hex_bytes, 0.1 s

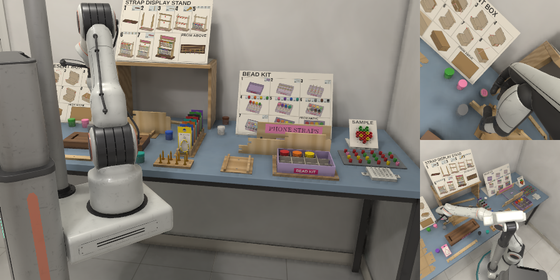R -487 417 1620, 1 100 2, -2 -2 100, 20, tips 24 37 155, 24 96 157, 9 62 106, -14 57 93, -30 55 85. Base. Camera 543, 0 34 94, 100 -1 0

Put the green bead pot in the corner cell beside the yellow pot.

91188A8307E87FF74FDA6800800800800800800800800800800800800800800800800800800
